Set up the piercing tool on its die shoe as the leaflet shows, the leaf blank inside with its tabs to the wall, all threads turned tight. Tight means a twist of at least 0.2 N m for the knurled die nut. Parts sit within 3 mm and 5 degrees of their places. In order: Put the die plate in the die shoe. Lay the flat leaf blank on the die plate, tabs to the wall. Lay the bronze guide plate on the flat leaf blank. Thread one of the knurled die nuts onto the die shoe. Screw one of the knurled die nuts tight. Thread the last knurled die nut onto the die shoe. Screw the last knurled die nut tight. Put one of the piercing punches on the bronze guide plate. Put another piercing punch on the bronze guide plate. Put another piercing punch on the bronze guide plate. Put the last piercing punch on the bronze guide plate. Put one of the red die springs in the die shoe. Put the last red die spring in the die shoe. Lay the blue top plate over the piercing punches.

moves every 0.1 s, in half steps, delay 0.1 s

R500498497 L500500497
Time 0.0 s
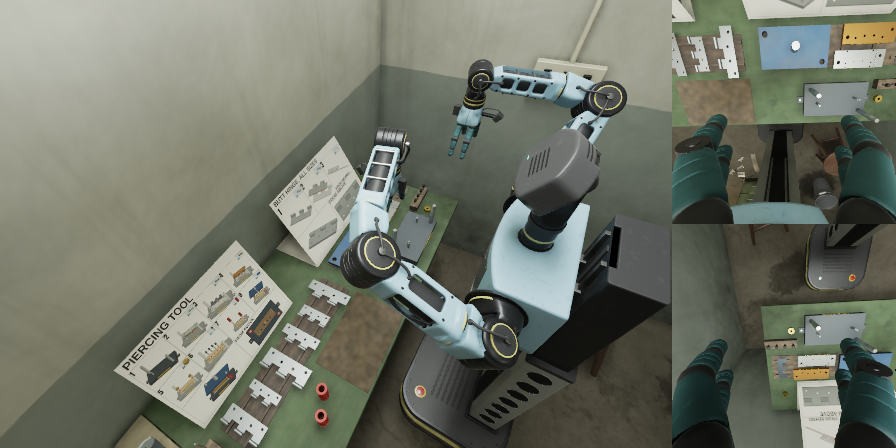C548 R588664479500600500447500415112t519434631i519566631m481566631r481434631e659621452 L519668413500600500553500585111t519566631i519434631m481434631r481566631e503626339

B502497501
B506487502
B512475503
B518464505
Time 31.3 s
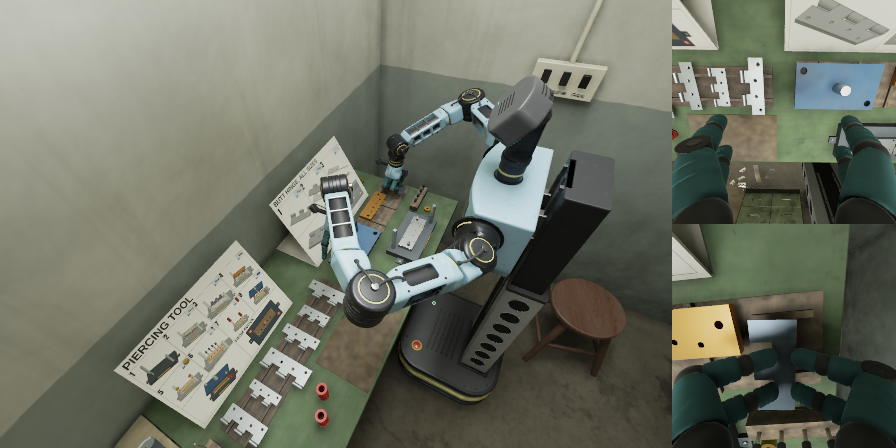C548 R539741511499600500557500582011t519487609i519514609m481514608r481487609e609662532 L484694404500600500549500587111t519566631i519434631m481434631r481566631e502646330

R514476436499542498500e490488500
R517474417499554498500
R518472405500562500500
R521472399500566500500
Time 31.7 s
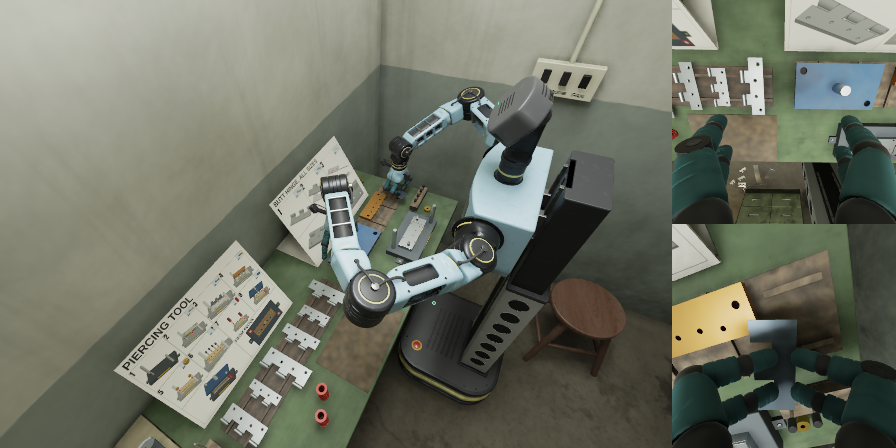C548 R541738500500600500575500566010t519487609i519514609m481514608r481487609e608660532 L484694404500600500549500587111t519566631i519434631m481434631r481566631e502646330

R521472396498568501500
R523474395497568500500
R523474395497570500500
R521474396499570498500
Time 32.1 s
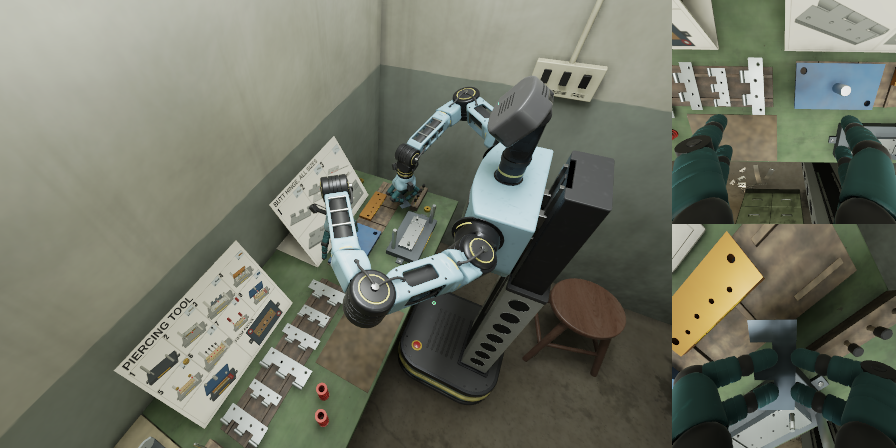C548 R544733483499600500595501532010t519487609i519514609m481514608r481487609e603660531 L484694404500600500549500587111t519566631i519434631m481434631r481566631e502646330

R521474396499570498500e435490477
R521476396499568498500
R523480395497568500500
R524492396497568500500
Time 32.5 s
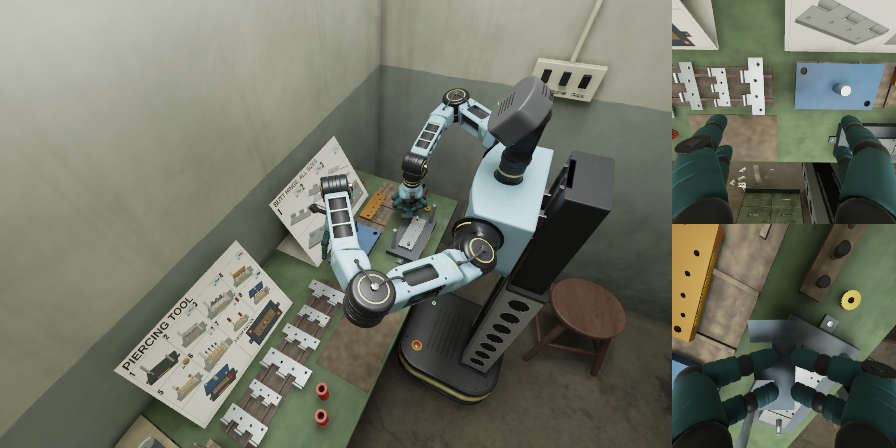C548 R547729466500600500600501493010t519487609i519514609m481514608r481487609e592659527 L484694404500600500549500587111t519566631i519434631m481434631r481566631e502646330

R522508400497568500500
R518534415499558498500
R514554436500544500500
R510558460500526500500
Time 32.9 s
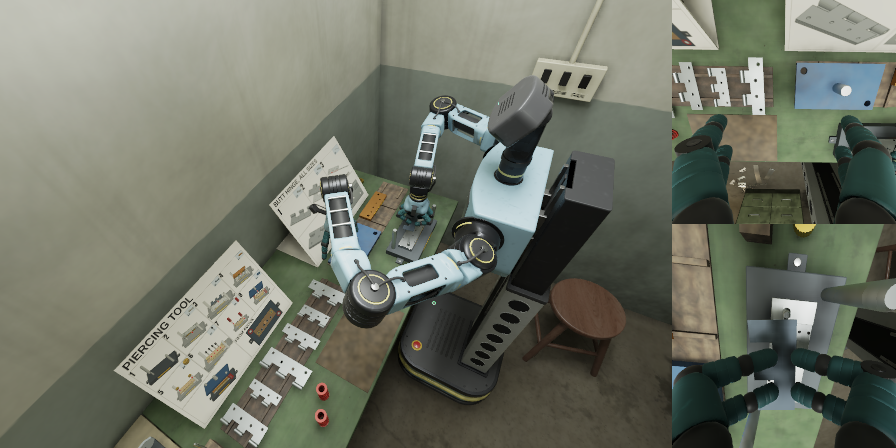C548 R551731450500600500591500458010t519487609i519514609m481514608r481487609e580661520 L484694404500600500549500587111t519566631i519434631m481434631r481566631e502646330

R505546481498512501500
R505528494
hold
hold
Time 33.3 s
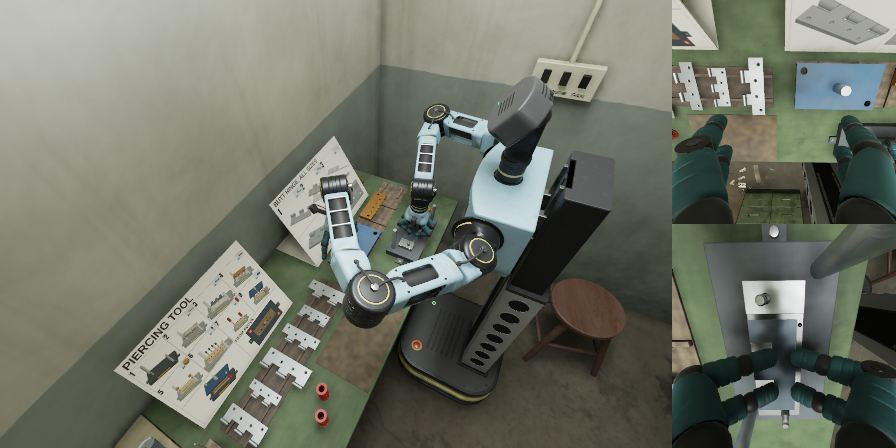C548 R551739446500600500587500450010t519487609i519514609m481514608r481487609e575666516 L484694404500600500549500587111t519566631i519434631m481434631r481566631e502646330

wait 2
R502500499497500502500
R502502499494500505500
R502506499494500505500
R503508500495500504500
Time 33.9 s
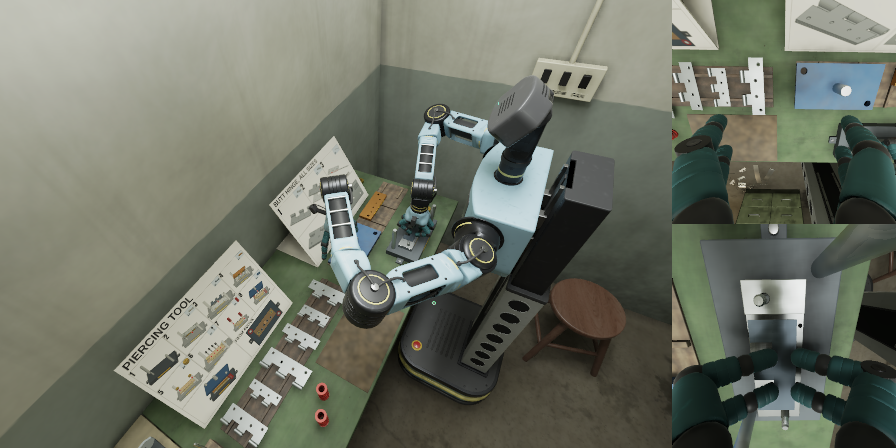C548 R551739446499600498587500450010t519487609i519514609m481514608r481487609e576667517 L484694404500600500549500587111t519566631i519434631m481434631r481566631e502646330

R503508500
R503508500
R503506500
R504504502
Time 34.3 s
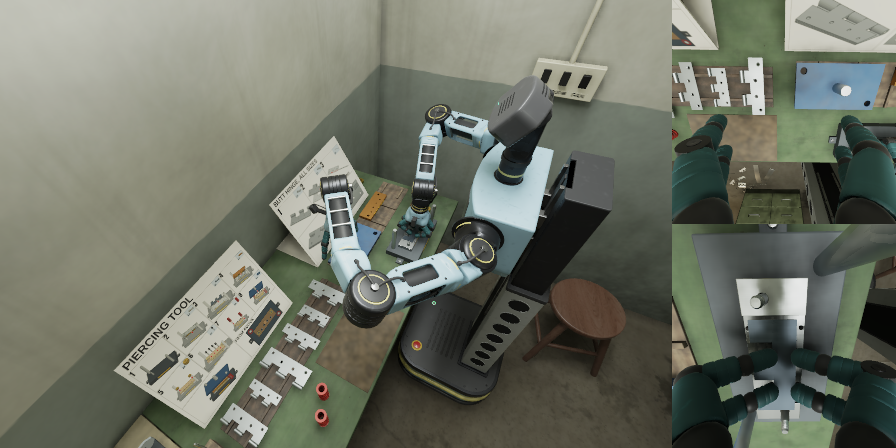C548 R551741446497600496587500450010t519487609i519514609m481514608r481487609e578668518 L484694404500600500549500587111t519566631i519434631m481434631r481566631e502646330

R505500504
R505500506
R504500505502500499500
R502502503503500498500
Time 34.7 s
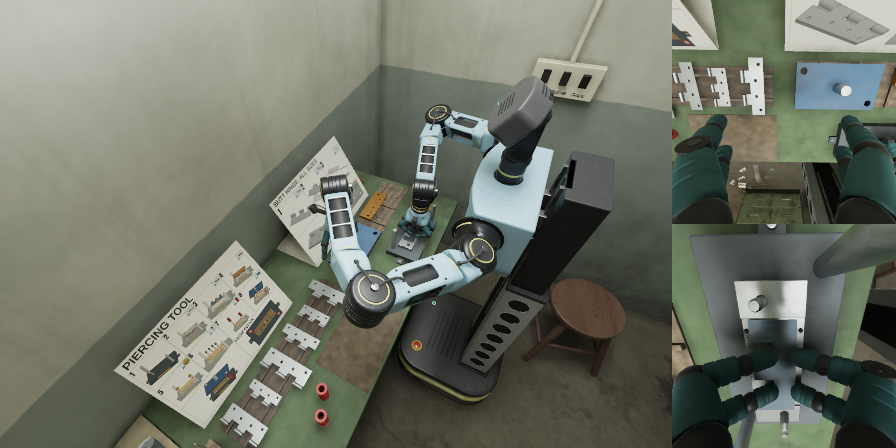C548 R552741446497600496587500450010t519487609i519514609m481514609r481487609e578668518 L484694404500600500549500587111t519566631i519434631m481434631r481566631e502646330

R503504500505500496500
R503504500506500495500
hold
hold
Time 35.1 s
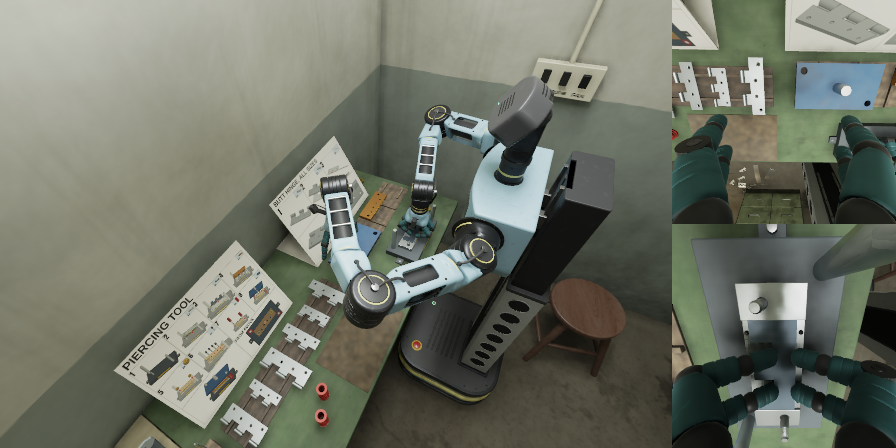C548 R552742447499600499587500451010t519487609i519514609m481514609r481487609e577668517 L484694404500600500549500587111t519566631i519434631m481434631r481566631e502646330

hold
hold
Rt500502498i500497498m500498499r500501499
Rt500501500i500501500m500501500r500501500
Rt500498500i500502500m500502500r500498500
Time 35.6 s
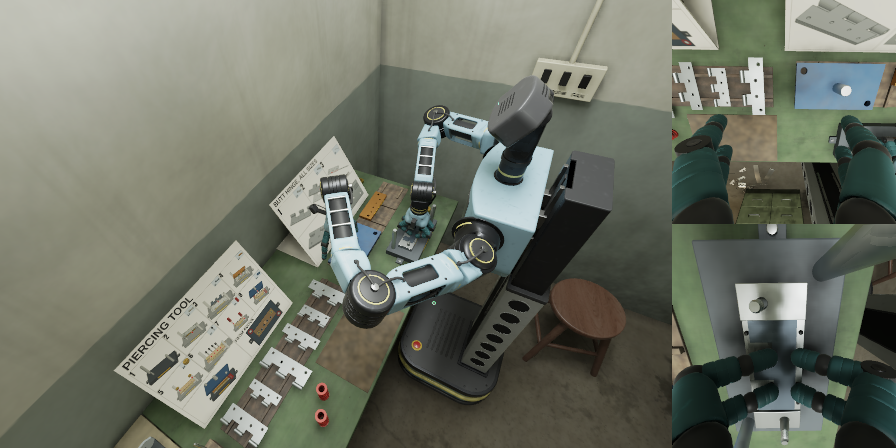C548 R552742447500600500587500451011t519487609i519514609m481514609r481487609e576668517 L484694404500600500549500587111t519566631i519434631m481434631r481566631e502646330

Rt500495500i500505500m500505500r500495500
Rt500489500i500510500m500509500r500490500
Rt500489500i500511500m500507500
Rt500490500i500510500
Ri500504500
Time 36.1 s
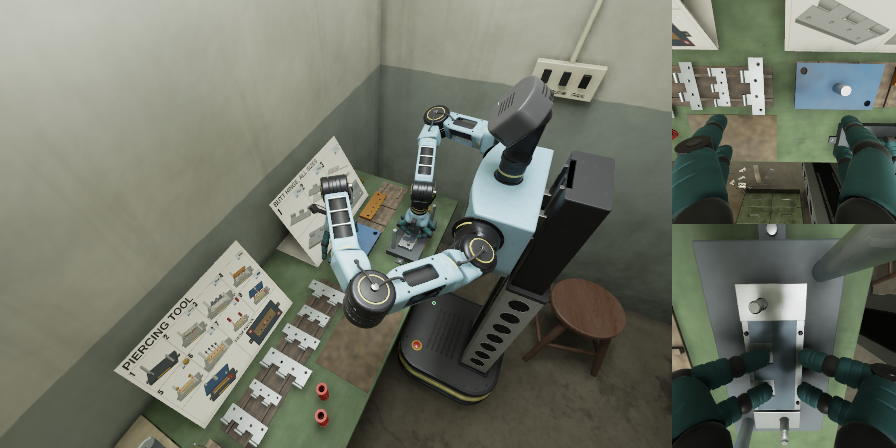C548 R552742447500600500587500451027t519479609i519521609m481521609r481480609e576668517 L484694404500600500549500587111t519566631i519434631m481434631r481566631e502646330

R500494500t500496500i500499500
R503484500
R498470504t500499500
R493456510t500501500i500499500
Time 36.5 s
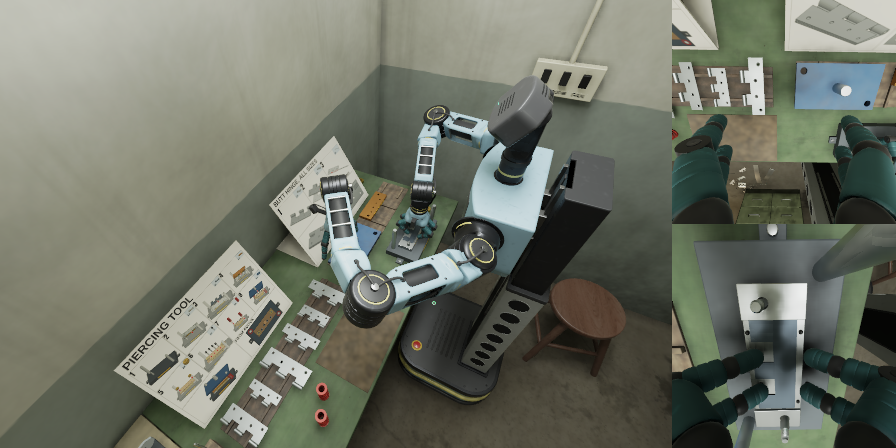C548 R552741447500600500587500451033t519476609i519524609m481523609r481477609e576668517 L484694404500600500549500587111t519566631i519434631m481434631r481566631e502646330

R477450530
R456450554e529464525
R437456576e535462529
R424460591
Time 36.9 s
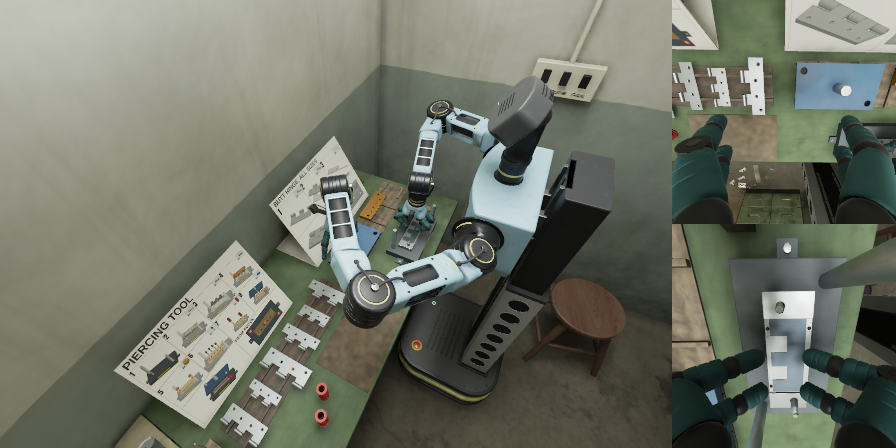C548 R548734451500600500587500451031t519476608i519523609m481523609r481477609e579663519 L484694404500600500549500587111t519566631i519434631m481434631r481566631e502646330

R418464598501500502500
R418468600
R418470600
R417472602
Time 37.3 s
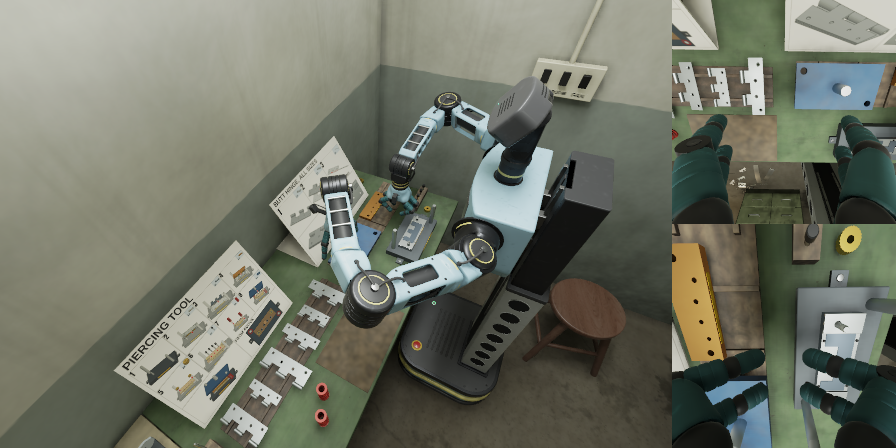C548 R535728466500600500587500451031t519476608i519523609m481523609r481477609e584659523 L484694404500600500549500587111t519566631i519434631m481434631r481566631e502646330

R420476599
R426482591
R440492573
R459504552
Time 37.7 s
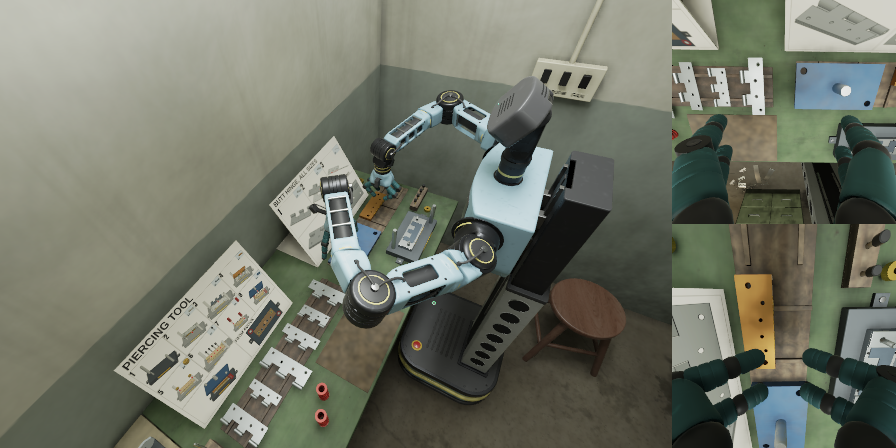C548 R521723483500600499587499451031t519476608i519523609m481523609r481477609e585658524 L484694404500600500549500587111t519566631i519434631m481434631r481566631e502646330

R477510530
hold
hold
hold
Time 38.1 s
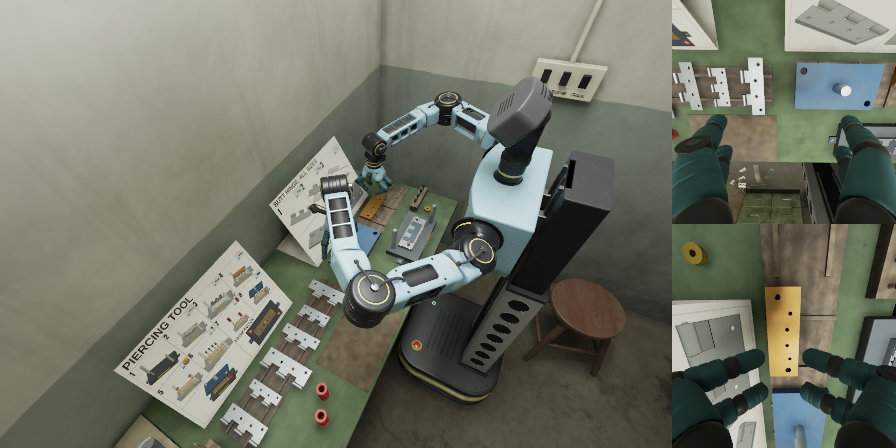C548 R516724490500600500587500451031t519476608i519523609m481523609r481477609e584659523 L484694404500600500549500587111t519566631i519434631m481434631r481566631e502646330

hold
Rt500499503i500501503m500502503r500498503
Rt500490513i500510513m500511513r500489513
Rt500476521i500526521m500527521r500473521
Rt500463518i500535519m500535519r500465519
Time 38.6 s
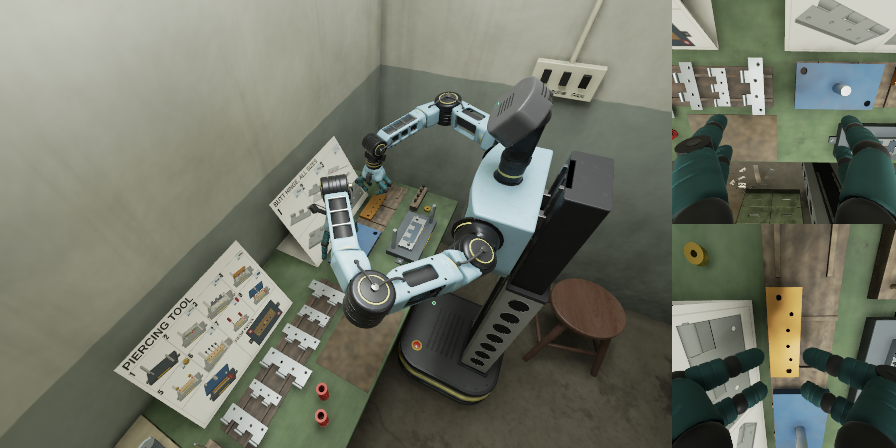C548 R516725490500600500587500451035t519474613i519525612m481525612r481475612e584659523 L484694404500600500549500587111t519566631i519434631m481434631r481566631e502646330

Rt500468510i500532511m500532511r500468511
Ri500519504m500519504r500481504
Rt500493500i500511500m500511500r500489500
Rr500495500
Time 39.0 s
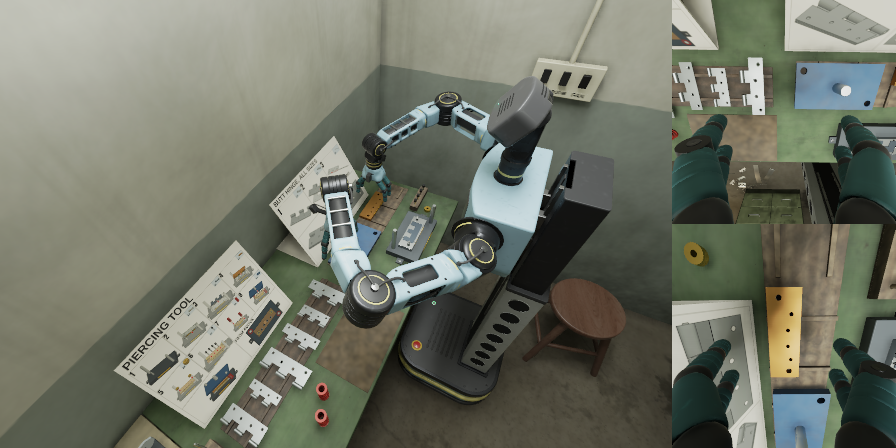C548 R516725490500600500587500451109t519436631i519561631m481561631r481439631e584659523 L484694404500600500549500587111t519566631i519434631m481434631r481566631e502646330

hold
R502502499t500512500i500488500m500488500r500512500
R502506499i500488500
R502510499t500511500i500489500m500488500
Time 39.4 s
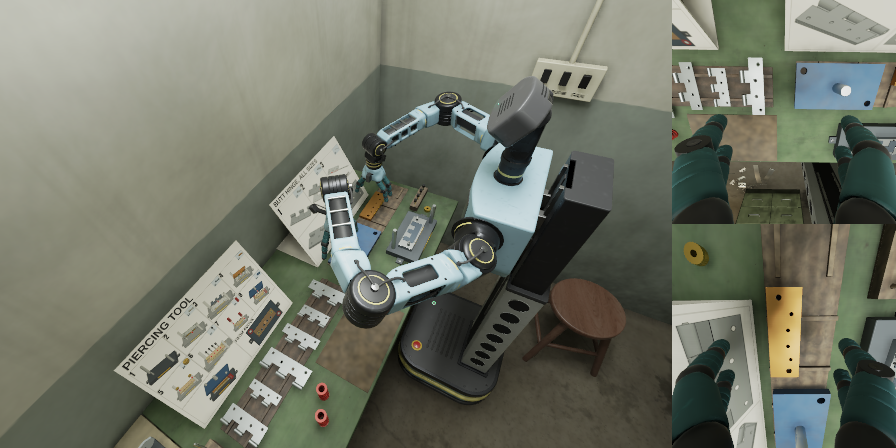C548 R516725490500600500587500451104t519440632i519560632m481560632r481439632e584659523 L484694404500600500549500587111t519566631i519434631m481434631r481566631e502646330

R503514500t500510499i500490499m500490499r500510499
R503516500t500511500i500489500m500489500r500511500
R503516500t500511500i500489500m500489500r500512500
R502516499t500511500i500488500m500488500r500512500
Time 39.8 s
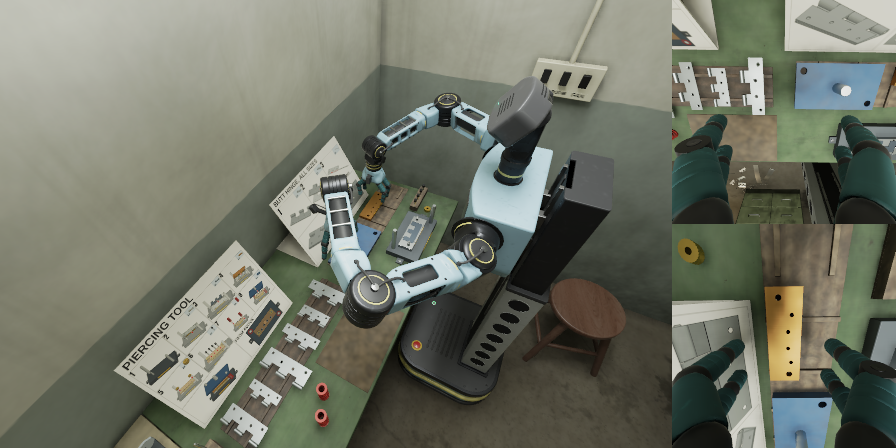C548 R516727490500600500587500451077t519454631i519547631m481547631r481453631e584660523 L484694404500600500549500587111t519566631i519434631m481434631r481566631e502646330

R502514499t500503500i500496500m500496500r500504500
R503516500t500506500i500491500m500491500r500509500
R503516500t500501500i500499500m500499500r500502500
R503516500t500505500i500493500m500493500r500507500
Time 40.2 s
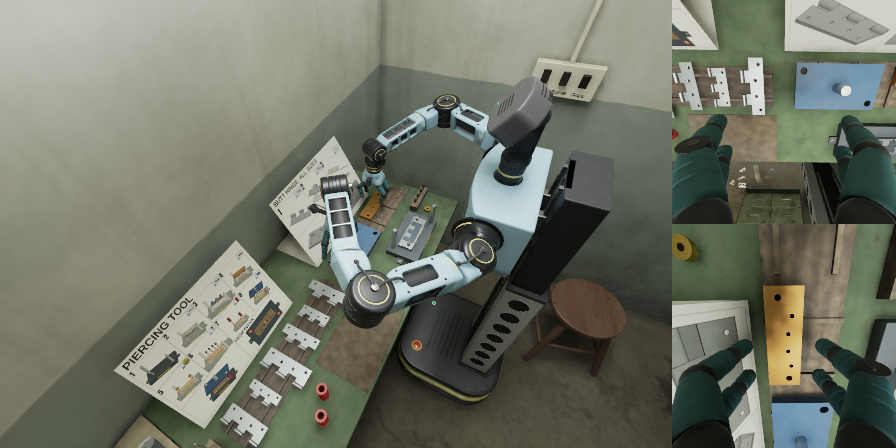C548 R516730489500600500587500451061t519462631i519538631m481538631r481462631e583661523 L484694404500600500549500587111t519566631i519434631m481434631r481566631e502646330

R502516499t500501500i500499500m500500499r500501500
R502516499r500499500
R503516500t500499500m500502500r500498500
R503516500500498500500m500501500
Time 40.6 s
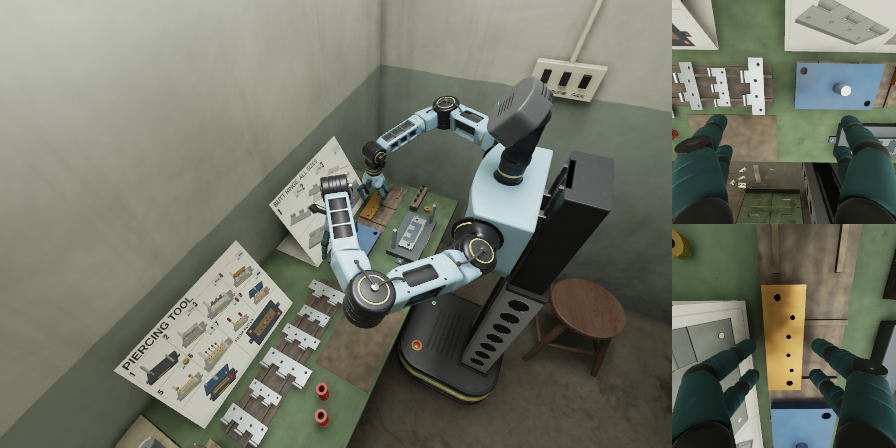C548 R516733489500600500587500451056t519464631i519536631m481536631r481464631e583662522 L484694404500600500549500587111t519566631i519434631m481434631r481566631e502646330

R503516500
R502524499
R502536499e494510495
R503542500
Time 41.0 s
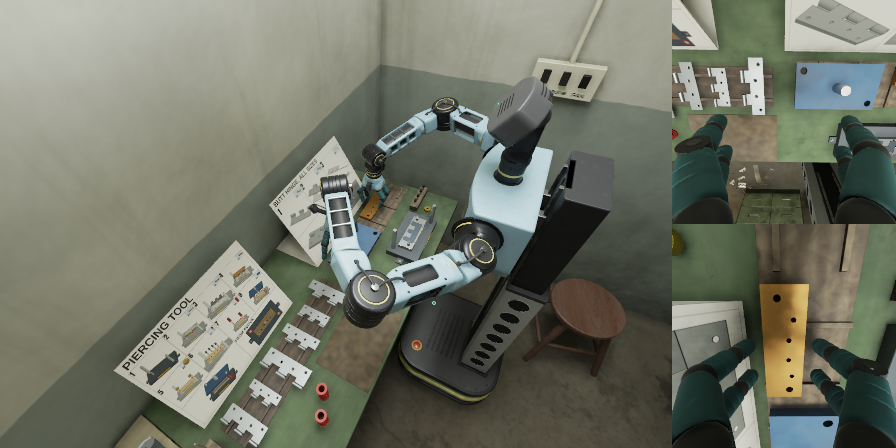C548 R516736489500600500587500451057t519463631i519536631m481537631r481463631e583664522 L484694404500600500549500587111t519566631i519434631m481434631r481566631e502646330

R501540502
R503530500
R502518499
hold
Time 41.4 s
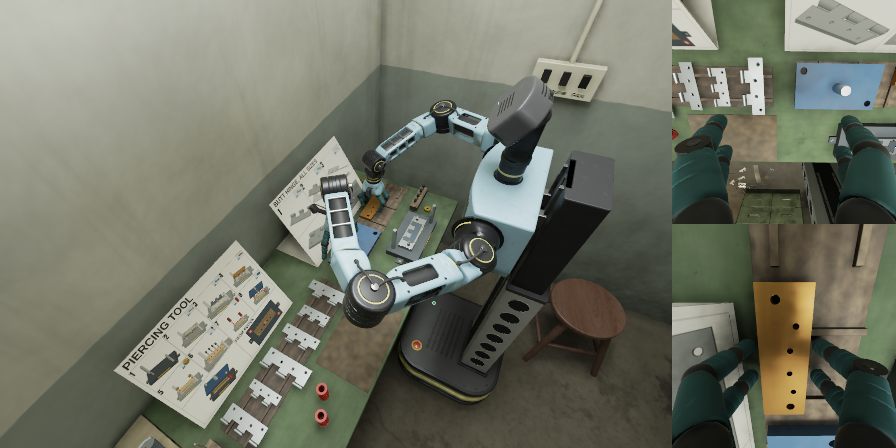C548 R516743490500600500587500451057t519463631i519536631m481537631r481463631e582666521 L484694404500600500549500587111t519566631i519434631m481434631r481566631e502646329

hold
hold
R503498500t500505500i500495500m500495500r500505500
hold
Rt500505500i500495500m500495500r500505500
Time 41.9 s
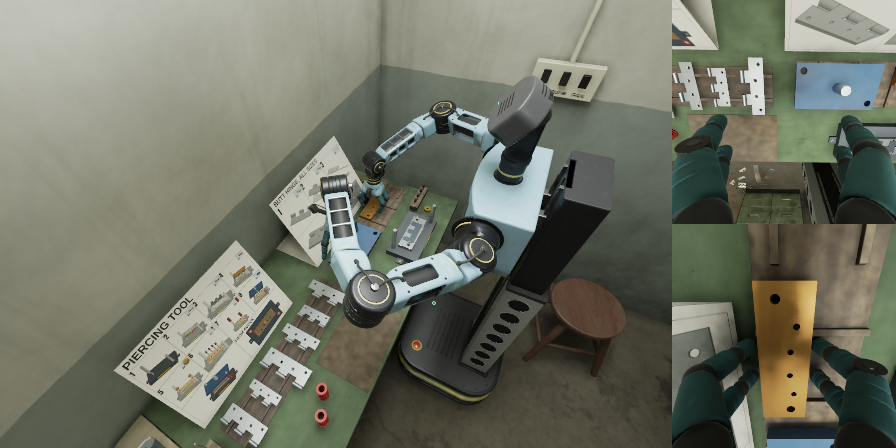C548 R516743489500600500587500451053t519465631i519535631m481536631r481465631e582666521 L484694404500600500549500587111t519566631i519434631m481434631r481566631e502646329

Rt500505500i500499500m500495500r500505500
Rt500501500m500495500r500501500
Rt500512497i500481495m500482496r500518496
Rt500524492i500462486m500464487r500536487
Rt500534486i500451475m500452476r500548475
R503496500t500532487r500547476
R503488500t500530488i500453476m500454477r500545477
R504476499t500529489i500455478m500456479r500543479
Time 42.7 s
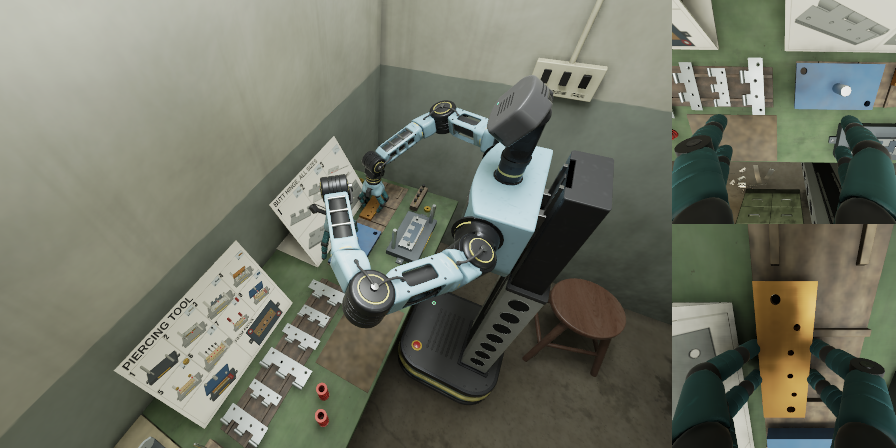C548 R515743490500600500587500451045t519470630i519531631m481531631r481470631e582666521 L484694404500600500549500587111t519566631i519434631m481434631r481566631e502646329

R512460493t500528490i500456479m500457480r500542480
R527448482i500456480r500542481
R552444466500500500500t500527490i500457480r500541481
R575448453i500457481m500458481
